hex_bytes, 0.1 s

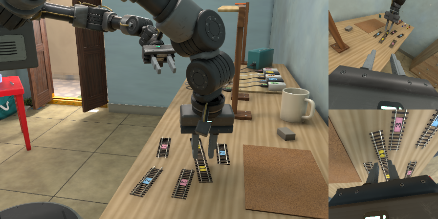R 90 340 659, 0 97 25, -100 0 -2, 26. L 6 225 1031, 27 38 -88, -95 -1 -30, 41. Camera 376, 0 33 94, 100 0 0

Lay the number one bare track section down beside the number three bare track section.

82D80171B800800800C498008008008008008009FD
